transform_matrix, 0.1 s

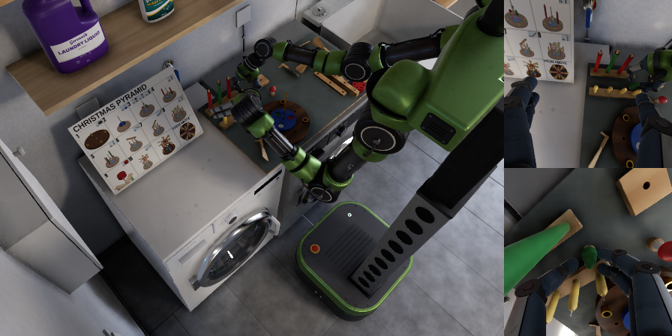R 705 81 915, 0 0 -100, -51 -86 0, 25, tips 0 -22 146, 12 21 147, -12 20 147. L 590 269 1104, 71 0 -71, 0 -100 0, 126, tips 0 75 145, 12 -74 147, -12 -74 147. Base. Camera -115 857 2198, 36 -36 -86, -69 -72 1
right matrix: 0.861 -0.508 -0.003 0.705 -0.508 -0.861 0.004 0.081 -0.005 -0.002 -1.000 0.915; gripper: 0.025; thumb: 0.000 -0.022 0.146; index: 0.012 0.021 0.147; middle: -0.012 0.020 0.147
left matrix: 0.705 -0.004 0.709 0.590 -0.005 -1.000 0.000 0.269 0.709 -0.003 -0.705 1.104; gripper: 0.126; thumb: 0.000 0.075 0.145; index: 0.012 -0.074 0.147; middle: -0.012 -0.074 0.147
base: 0.000 0.000 0.000

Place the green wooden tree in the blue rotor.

right matrix: 0.861 -0.508 -0.002 0.705 -0.508 -0.861 0.005 0.081 -0.004 -0.003 -1.000 0.909; gripper: 0.015; thumb: 0.000 -0.017 0.146; index: 0.012 0.016 0.147; middle: -0.012 0.014 0.147
left matrix: 0.706 -0.004 0.709 0.589 -0.005 -1.000 0.000 0.269 0.709 -0.004 -0.706 1.104
